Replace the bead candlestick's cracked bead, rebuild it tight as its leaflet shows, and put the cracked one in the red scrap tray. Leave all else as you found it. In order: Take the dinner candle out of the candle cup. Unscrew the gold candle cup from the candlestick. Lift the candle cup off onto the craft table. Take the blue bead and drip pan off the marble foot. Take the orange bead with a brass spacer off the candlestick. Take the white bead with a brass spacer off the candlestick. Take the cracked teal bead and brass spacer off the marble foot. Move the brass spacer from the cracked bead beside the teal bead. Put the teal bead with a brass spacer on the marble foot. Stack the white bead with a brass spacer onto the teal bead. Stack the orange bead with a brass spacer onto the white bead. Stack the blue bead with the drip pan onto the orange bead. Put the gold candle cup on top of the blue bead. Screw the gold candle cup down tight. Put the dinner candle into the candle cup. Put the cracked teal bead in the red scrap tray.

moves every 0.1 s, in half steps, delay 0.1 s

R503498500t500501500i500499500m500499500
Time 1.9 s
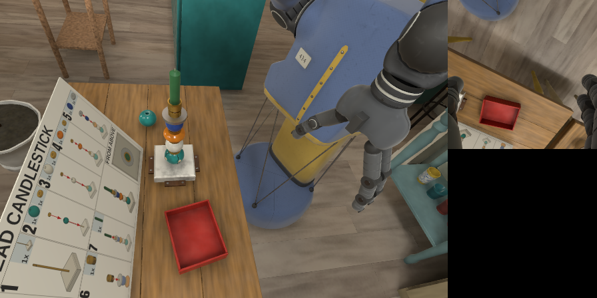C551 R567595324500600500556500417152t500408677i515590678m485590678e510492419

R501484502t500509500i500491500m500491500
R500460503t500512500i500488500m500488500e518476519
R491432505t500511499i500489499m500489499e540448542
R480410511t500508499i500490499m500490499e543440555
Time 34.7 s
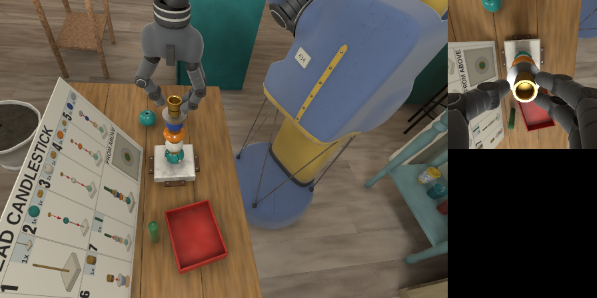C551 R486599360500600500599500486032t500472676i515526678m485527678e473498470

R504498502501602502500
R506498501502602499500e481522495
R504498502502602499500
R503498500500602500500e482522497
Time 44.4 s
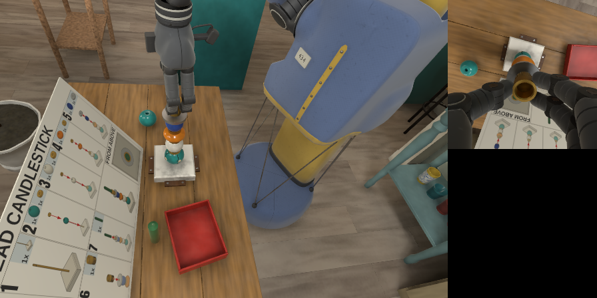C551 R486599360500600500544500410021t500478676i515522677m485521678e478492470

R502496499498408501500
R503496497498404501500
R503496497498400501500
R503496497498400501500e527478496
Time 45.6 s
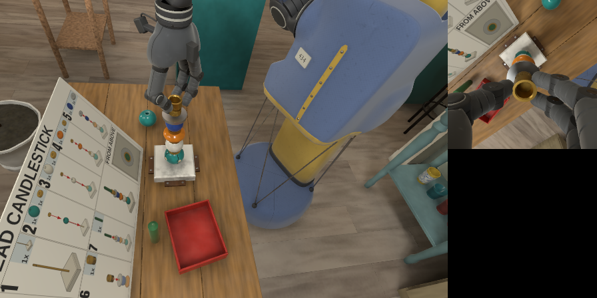C551 R486598359500600500539499592021t500478676i515522677m485522678e498477468

R503492500498460501500e500500503
R502490499500482500500e484508503
R502492499500486500500e481510502
Re488508502
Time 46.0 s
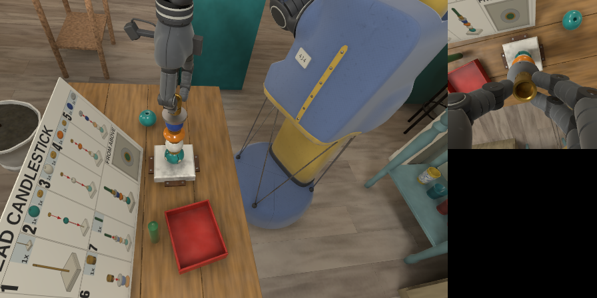C551 R486598359500600500510500599021t500478676i515522677m485522678e497477469

R504496499500496500500
R504496499
hold
R503496500
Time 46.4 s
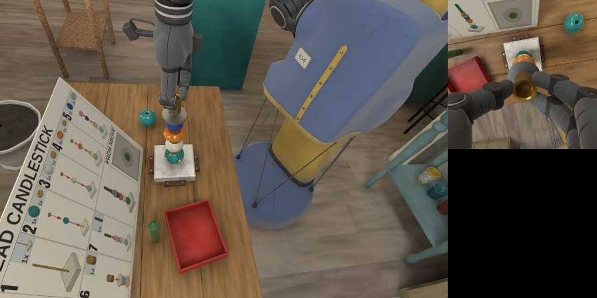C551 R486597359500600500507500600021t500478676i515522677m485522678e497478469

R503484500e490504500
R503470497e483510504
R503472482500504500500e486512489
R502488465500510500500e492514465
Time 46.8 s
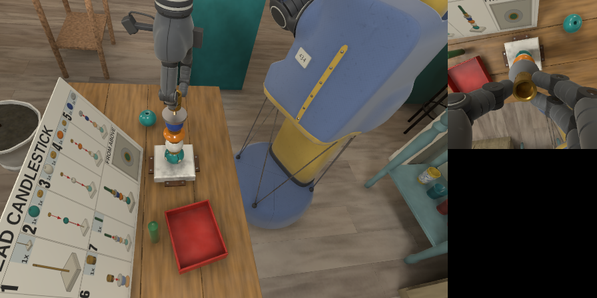C551 R486593358500600500508500600021t500478676i515522677m485522678e495479469

R502510439501518502500
R502528421501528502500
R500546415500534500500
R499556420500536500500
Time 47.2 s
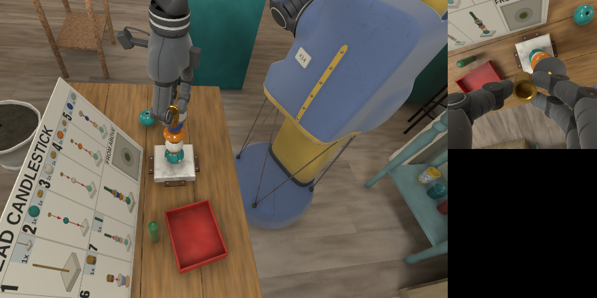C551 R486597345500600500523500597021t500478676i515522677m485522678e494482458

R500568433498536501500
R503580446498536501500
R501590463498536501500e461562449
R501596476498534501500e460562458
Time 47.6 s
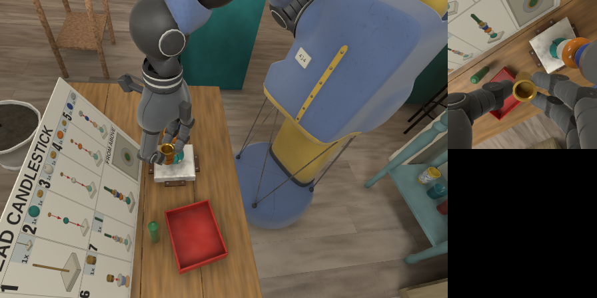C551 R486613332501600501547499588021t500478676i515522677m485522678e488493443

R503596487498534501500e455564467
R503598495498536501500e450566474
R503600500498536501500e451568475
R503598500500534500500e455570477
